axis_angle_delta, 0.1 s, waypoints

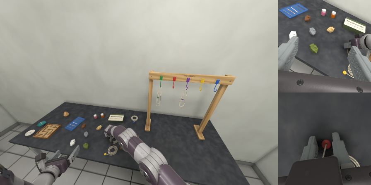R 617 164 17, 47 19 -86, 38 -93 0, 30. L 378 338 250, 91 1 -40, 4 -100 7, 94. Base. Head -10 31. Camera 30 -14 815, 84 -15 -52, -17 -98 0

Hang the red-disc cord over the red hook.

right position: 0.1 0.0 0.0; rotation: 0.28 -0.95 0.11 0.4; gripper: 0.0
left position: 0.1 -0.1 0.0; rotation: 0.71 -0.70 -0.01 0.1
base: 0.0 0.1 0.1
head: 0.2 0.0
